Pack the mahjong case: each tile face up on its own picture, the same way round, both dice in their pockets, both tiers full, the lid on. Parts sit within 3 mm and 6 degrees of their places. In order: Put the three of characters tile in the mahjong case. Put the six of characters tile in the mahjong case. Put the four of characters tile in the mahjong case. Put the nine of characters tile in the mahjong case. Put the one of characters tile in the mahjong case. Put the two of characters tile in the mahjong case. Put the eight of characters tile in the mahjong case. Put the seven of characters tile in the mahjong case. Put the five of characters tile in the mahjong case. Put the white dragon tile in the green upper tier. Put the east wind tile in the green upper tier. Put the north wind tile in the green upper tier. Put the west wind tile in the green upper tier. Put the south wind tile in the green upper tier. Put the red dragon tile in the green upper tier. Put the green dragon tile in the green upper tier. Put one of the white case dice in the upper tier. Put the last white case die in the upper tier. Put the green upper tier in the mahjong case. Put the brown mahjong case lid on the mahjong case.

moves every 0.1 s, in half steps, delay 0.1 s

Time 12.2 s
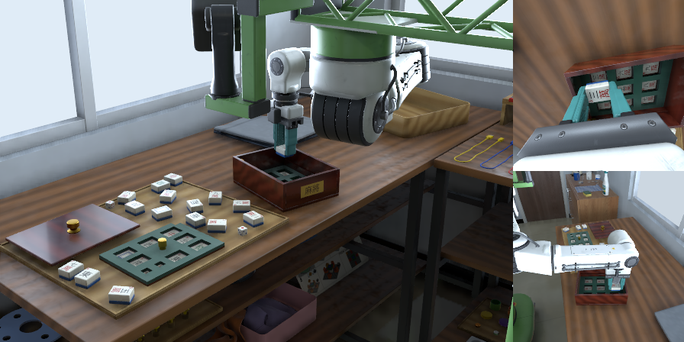C522 R516654655500600500557500418039e581582605

R500550500
R500534498
R500520498
R500514500
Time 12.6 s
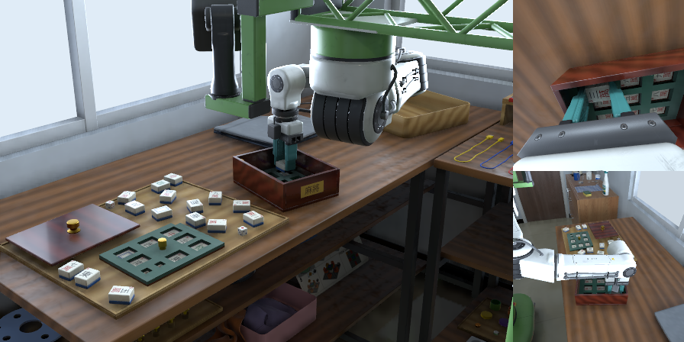C522 R516664654500600500557500418039e580588605

R500508500
R500506500
R500504500
R500502500
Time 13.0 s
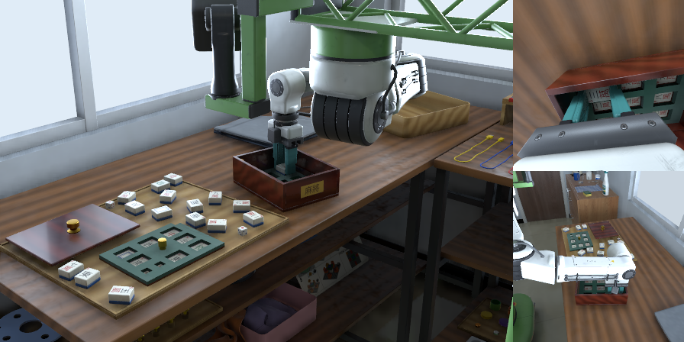C522 R516666654500600500557500418039e580590605

hold
R500500500
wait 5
R499498498
hold
hold
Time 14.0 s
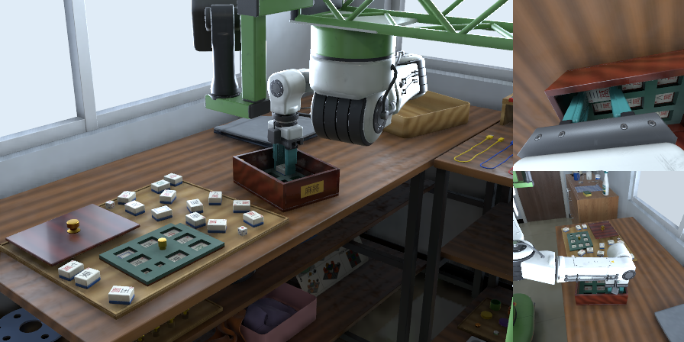C522 R516666654500600500557500418039e580590605

R500500500500500500510
R500500500500500500509
hold
hold
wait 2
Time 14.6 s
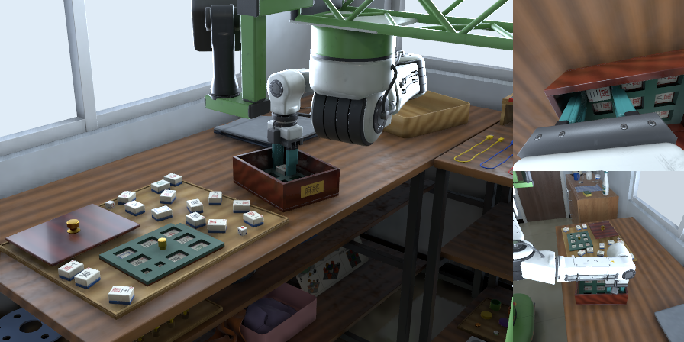C522 R516666654500600500557500418048e580590605

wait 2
R500480500e500496502
R500456500e507484497
R500426500
R497410493500496500500
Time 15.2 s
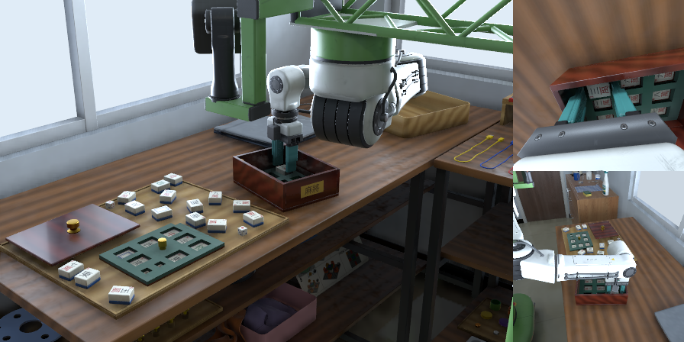C522 R516662654500600500557500418048e580589605

R485424468500482500500
R469446437500466500500
R454474407498452500500
R444494388498446500500
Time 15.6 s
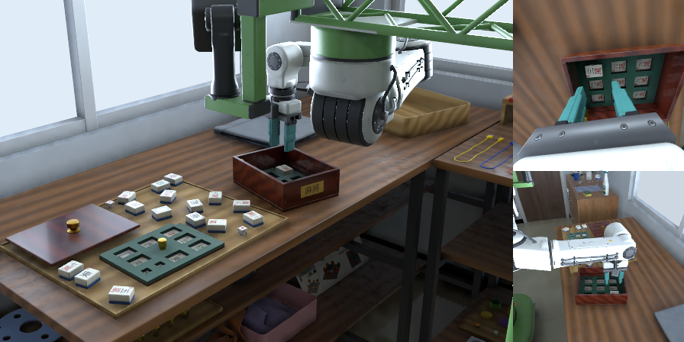C522 R513647648500600500566500425048e582580604

R440508379500444500500
R440510379500442500500
R440510379498442500500
R441516384498444500500
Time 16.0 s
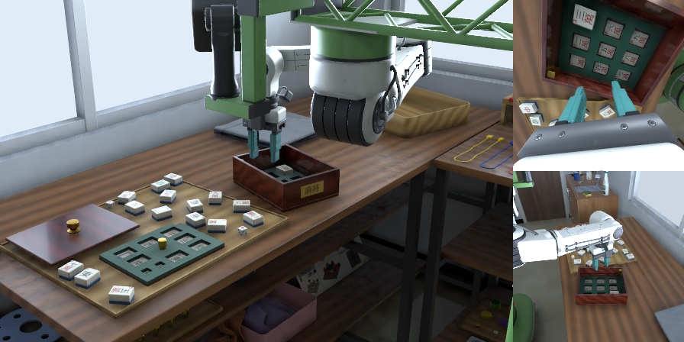C522 R501647624500600501591500458048e581578604

R449538400498448500500e458526521
R461558421500454500500e459542519
R475558447500470502500
R486542472500484502500
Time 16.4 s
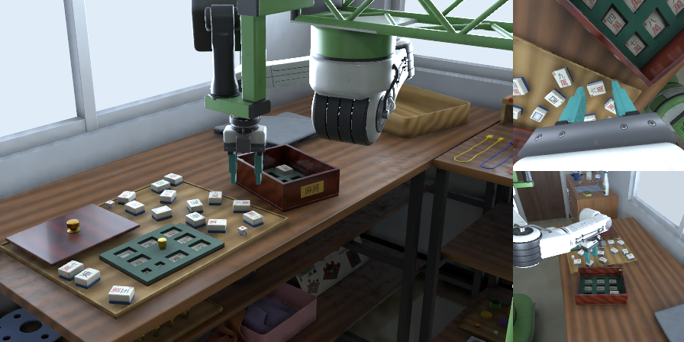C522 R491654603501600500600499495048e572583609

R496520491
hold
R500500500
hold
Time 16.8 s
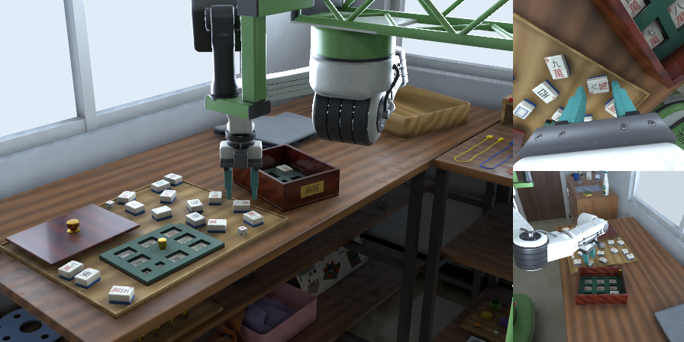C522 R489660599500600500600500502048e570586609

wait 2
R500506500
R500512500
R500516500
R500516500
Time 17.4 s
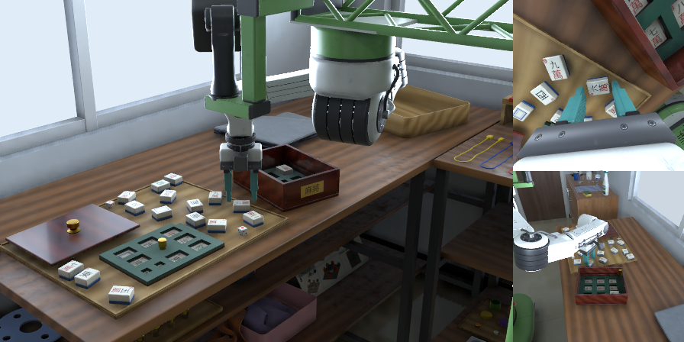C522 R489662599500600500600500502048e570587609

R500516500
R500516500500500500480
R500512498
R500506498
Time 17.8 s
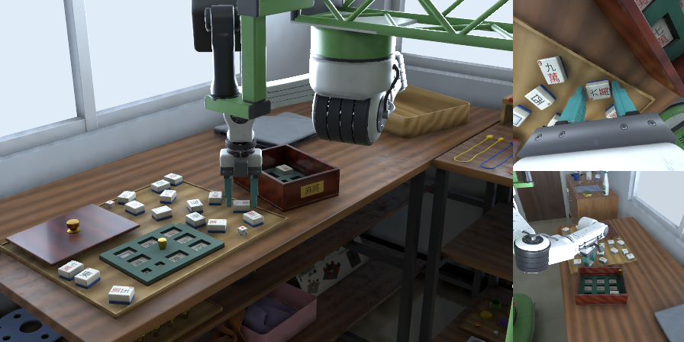C522 R489665599500600500600500502048e569589609

R500502500
hold
hold
hold
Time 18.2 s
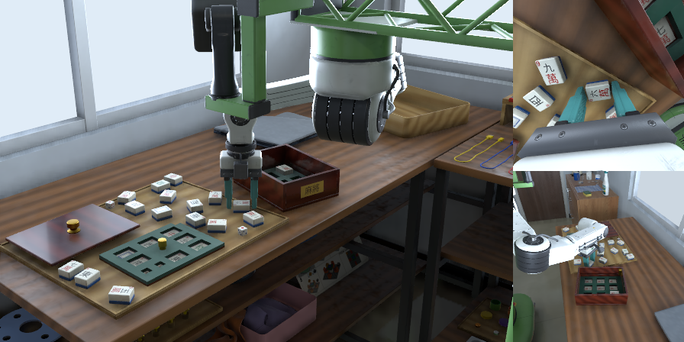C522 R489666599500600500600500502043e569590609

hold
hold
hold
R500484500
R501464502500504500500
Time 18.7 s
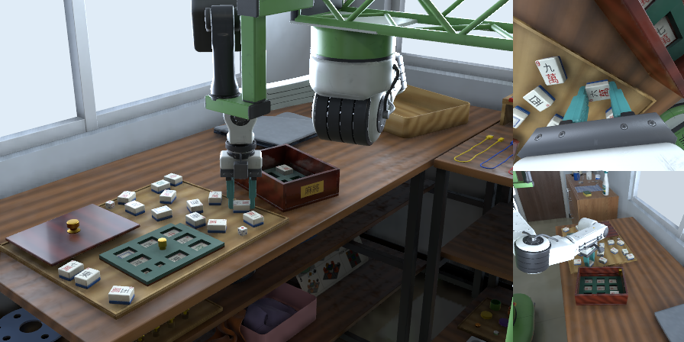C522 R489666599500600500600500502039e569590609

R513432515500522500500
R528410531498540500500
R541408546498548500500
R550428559500550500500
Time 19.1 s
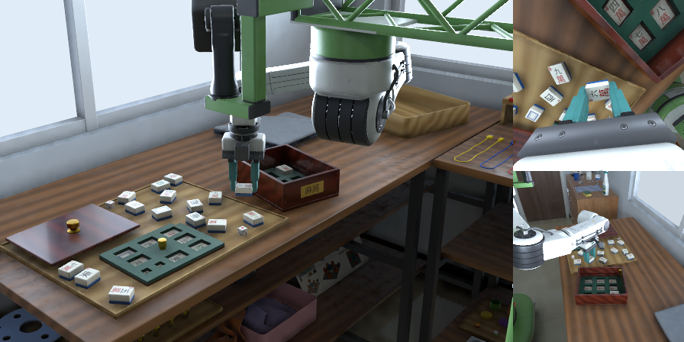C522 R492653602500600500599500487039e573582608

R566458577500552498500
R579482592500556498500
R586494600500556500500
R586498598500556500500
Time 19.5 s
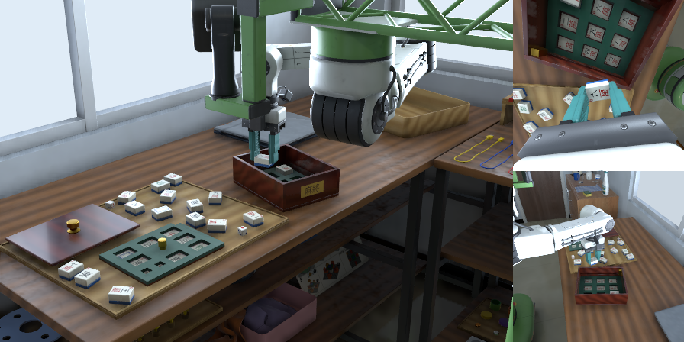C522 R505643618500600500587500451039e585576602

R579502592500552500500e536512478
R569506582502546499500
R550514557502530499500
R528518531500516500500
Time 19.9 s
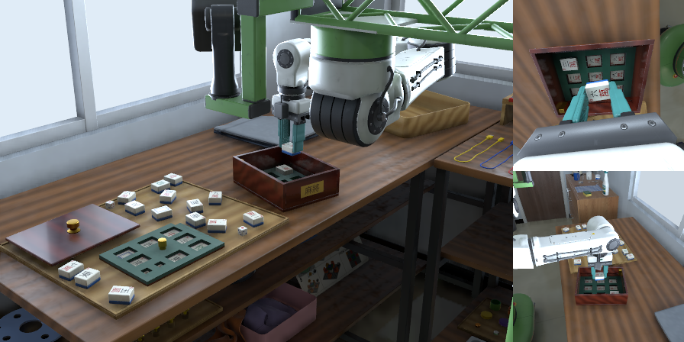C522 R521643637500600499562500422039e593577597

R511514513500506500500
hold
hold
hold
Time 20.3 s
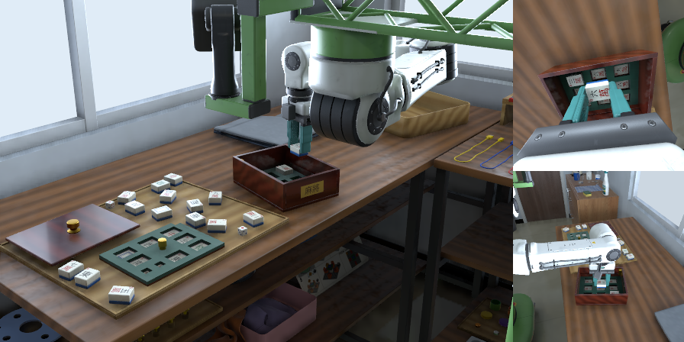C522 R525646642500600500556500417039e594579597

hold
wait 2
R500526500
R500556500
R500570500
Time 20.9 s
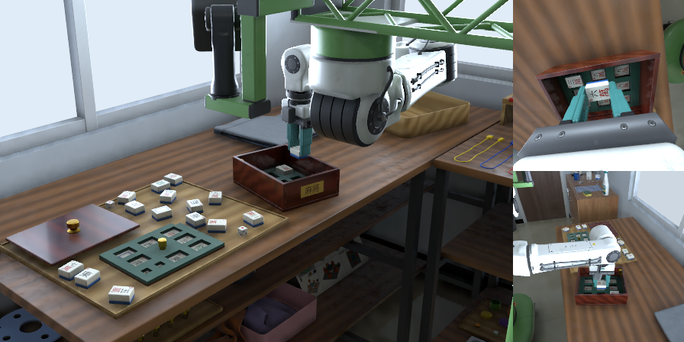C522 R525650642500600500557500417039e593580597

R500566500
R500550500
R500534498
R500520500
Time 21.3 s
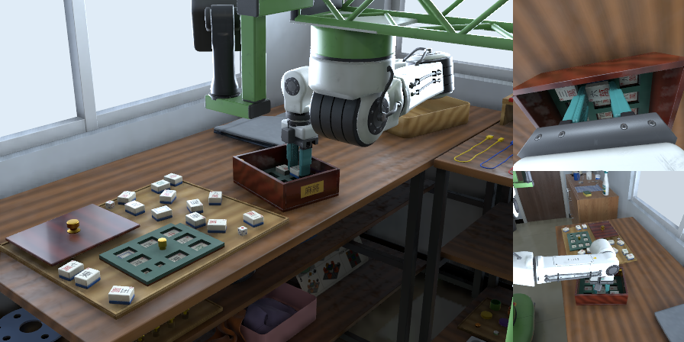C522 R525662642500600500556500417039e593587598

R500514500
R500510500
R500506500
R500504500
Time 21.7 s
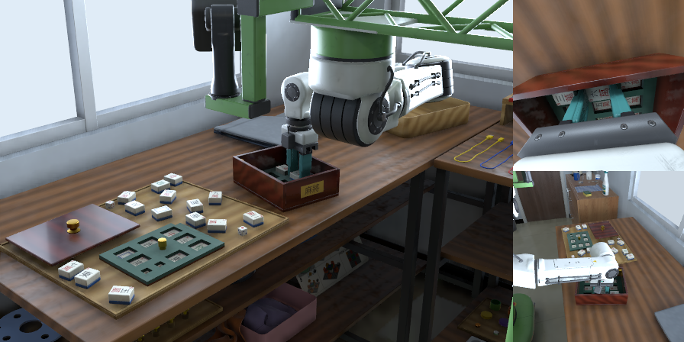C522 R525665642500600500556500417039e592589598

R500502500
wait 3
R500500500500500500510
R500500500500500500509
hold
hold
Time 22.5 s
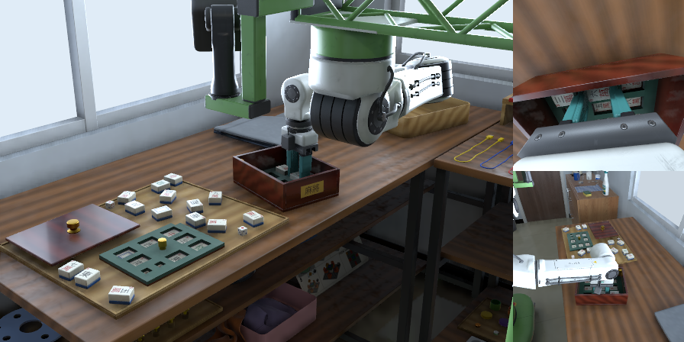C522 R525666642500600500557500417039e592590598

hold
hold
hold
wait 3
R500480500
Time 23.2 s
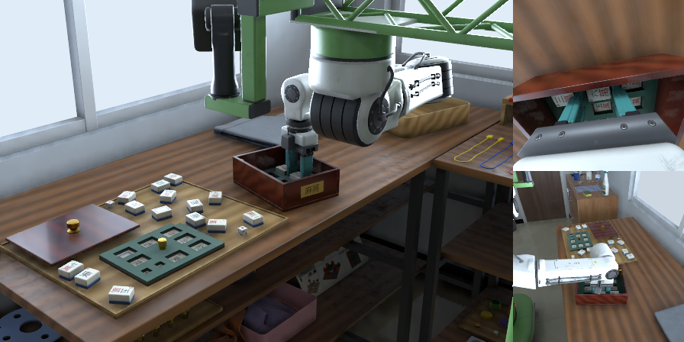C522 R525666642500600500557500418048e592590598

R500456500
R500428500
R495414497500494500500
R470422489500470500500
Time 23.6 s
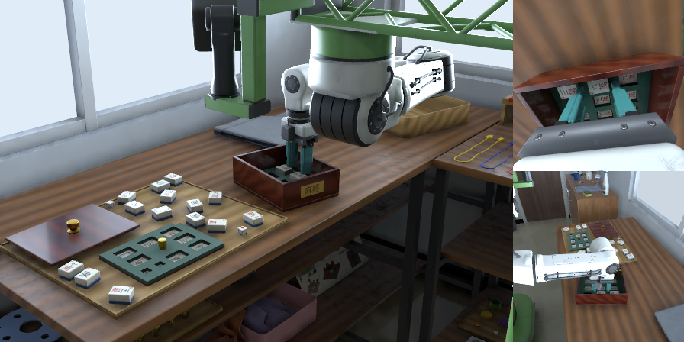C522 R525658642500600500557500418048e593585597

R441446480500444500500
R409476469500422500500
R392496463500410500500
R380508460500406500500
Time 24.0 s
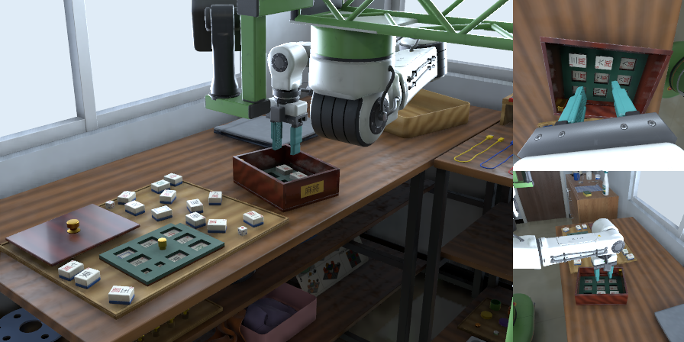C522 R514646638500600500582500443048e587578601

R380510460500406500500
R380512460500404500500e405516537
R382514460500404500500e402522533
R382518460500406500500
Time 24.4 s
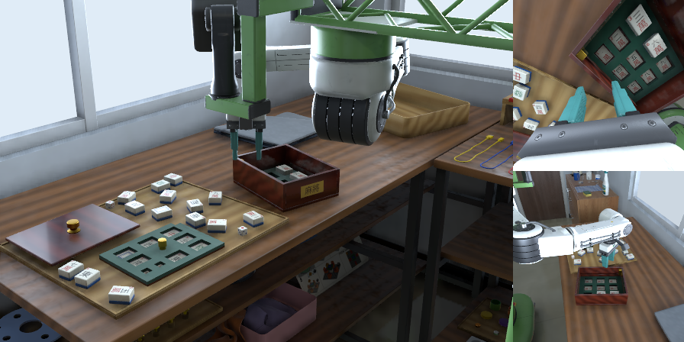C522 R488648629500600500600500509048e568580610

R384520461500406500500
R384526459500404500500
R384524461500406502500
R394526463500414502500
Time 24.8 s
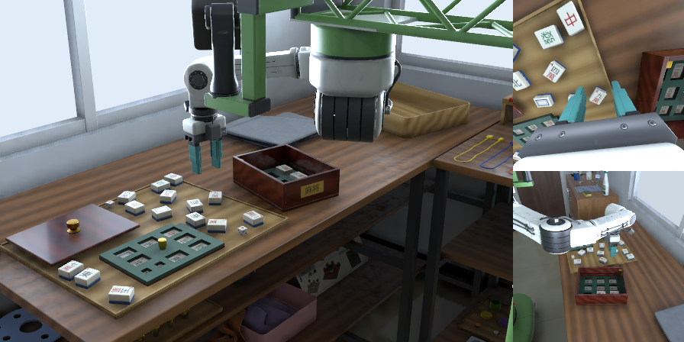C522 R464652620501600500571499571048e545584614

R409528469500424502500
R437528479500448502500
R466526488500474500500
R489514495502490500500
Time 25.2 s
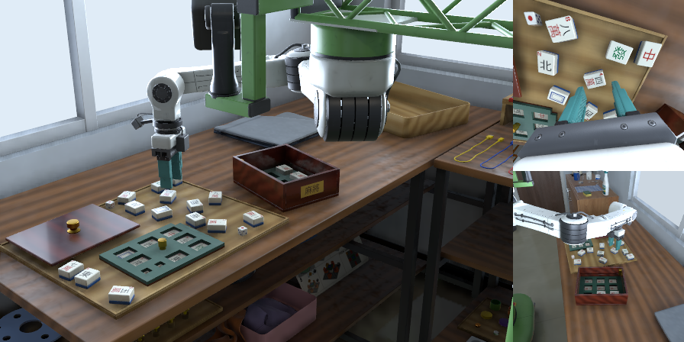C522 R445658614500600499525501597048e526588613

R496504499
hold
hold
hold
R500508500
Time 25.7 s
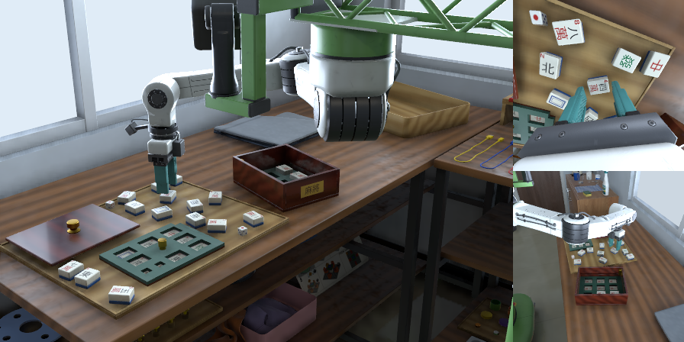C522 R443660613500600500521500598048e525589613

R500516500
R502522500
R502520500
R500518500
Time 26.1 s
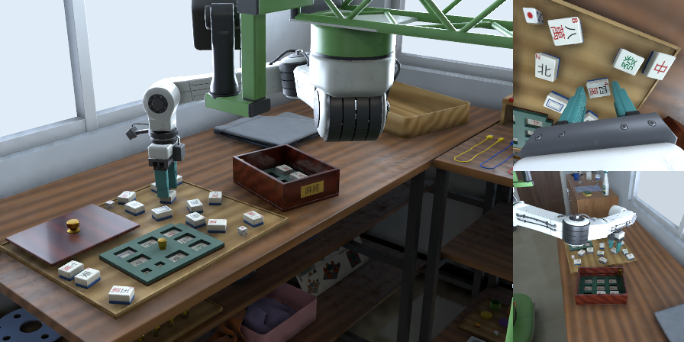C522 R443664613500600500521500598048e524590613

R500516500500500500480
R500512500
R500506500
R500502498
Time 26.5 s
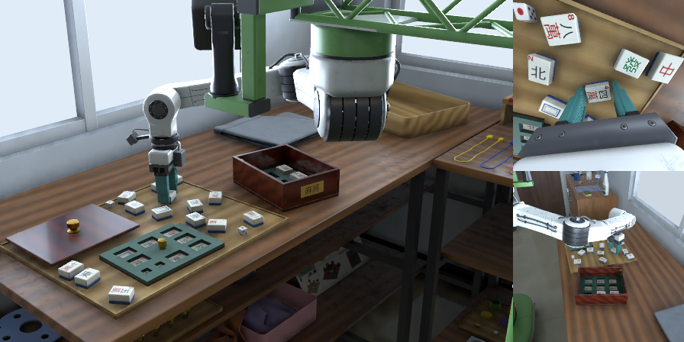C522 R443667613500600500521500598046e524592613

hold
hold
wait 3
R500472500
R506444501500498500500
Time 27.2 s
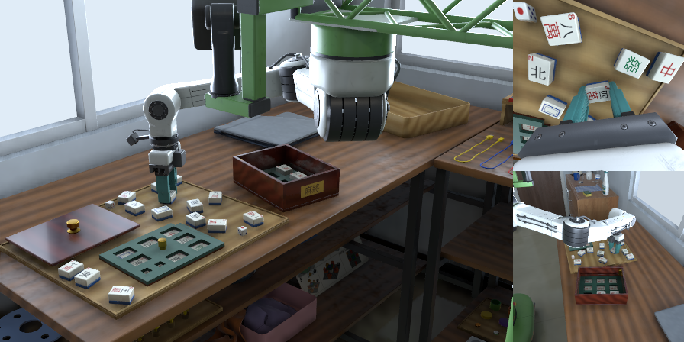C522 R443667613500600500521500598039e524593613

R533428510500484500500
R568432516500470500500
R599442523500460500500
R617456527498456500500e615482500
